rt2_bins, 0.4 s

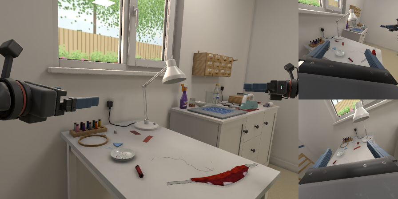R 585 -652 334, 94 32 -7, 31 -94 -14, 110. L 723 -14 311, 44 -89 -7, -90 -43 -9, 110. Camera 281 130 380, 75 -64 -16, -65 -76 6

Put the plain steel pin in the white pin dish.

0 132 131 116 129 143 119 93 128 128 128 128 128 128 0
